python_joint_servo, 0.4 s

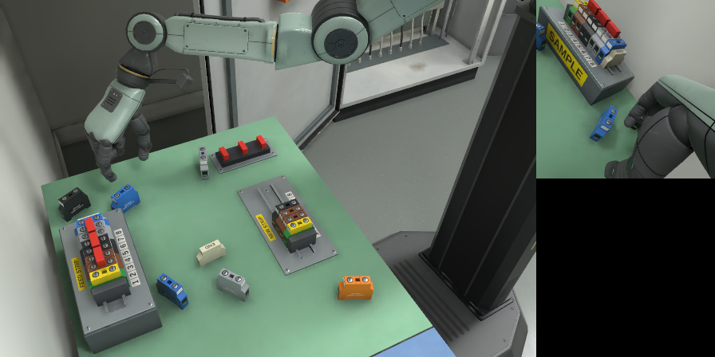R joints 32 46 48 30 -72 -55, 751 -289 80, 0 0 -100, 94 34 0, 37, tips 19 17 149, 19 95 150, 8 52 90, -14 49 80. Torso joints 714. Base. Camera 867 487 794, -34 -61 -72, -87 49 0
arm.servo_j([0.554, 0.803, 0.839, 0.515, -1.250, -0.962])
arm.gripper.move(0.037)
arm.move_thumb(0.019, 0.017, 0.149)
arm.move_index(0.019, 0.095, 0.150)
arm.move_middle(0.008, 0.052, 0.090)
arm.move_ring(-0.014, 0.049, 0.080)
torso.move(0.714)
base.move(0.000, 0.000, 0.000)

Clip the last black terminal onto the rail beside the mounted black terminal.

arm.servo_j([0.552, 0.810, 0.820, 0.515, -1.241, -0.965])
base.move(0.046, 0.000, 0.000)
